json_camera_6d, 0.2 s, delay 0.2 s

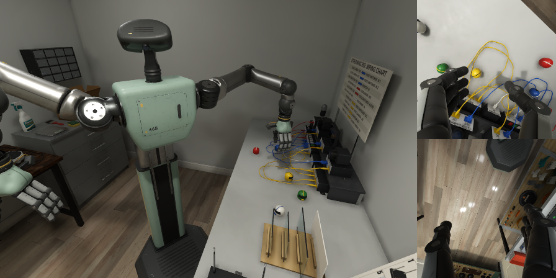R -495 200 538, 2 88 47, 99 -7 10, 126, tips 0 -75 145, 23 74 147, 0 74 147, -23 74 147. L 390 29 1096, 1 88 48, -18 -47 87, 66, tips 0 43 145, 23 -41 147, 0 -41 146, -23 -40 147. Base. Camera 764, -2 -89 -46
{"right": {"position": [-0.495, 0.200, 0.538], "rotation": [-0.125, -0.462, 0.878, 0.992, -0.075, 0.101], "gripper": 0.126, "thumb": [0.000, -0.075, 0.145], "index": [0.023, 0.074, 0.147], "middle": [0.000, 0.074, 0.147], "ring": [-0.023, 0.074, 0.147]}, "left": {"position": [0.390, 0.029, 1.096], "rotation": [-0.984, 0.094, -0.150, -0.177, -0.466, 0.867], "gripper": 0.066, "thumb": [0.000, 0.043, 0.145], "index": [0.023, -0.041, 0.147], "middle": [0.000, -0.041, 0.146], "ring": [-0.023, -0.040, 0.147]}, "base": [0.000, 0.000, 0.000]}

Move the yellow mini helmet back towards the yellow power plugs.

{"done": true}
